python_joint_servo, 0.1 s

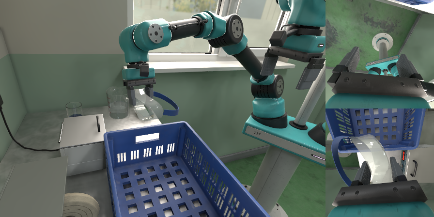R joints 13 43 50 -2 78 101, 732 -489 262, 13 28 -95, 91 -42 0, 49. L joints -45 43 68 -14 84 17, 577 -134 403, 0 0 -100, -51 -86 0, 94. Camera 1133 -116 525, -72 -51 -47, -61 79 8
right.servo_j([0.228, 0.756, 0.878, -0.034, 1.370, 1.758])
right.gripper.move(0.049)
left.servo_j([-0.779, 0.746, 1.181, -0.248, 1.469, 0.301])
left.gripper.move(0.094)

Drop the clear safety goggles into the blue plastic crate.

right.servo_j([0.161, 0.816, 0.798, -0.051, 1.392, 1.863])
right.gripper.move(0.040)
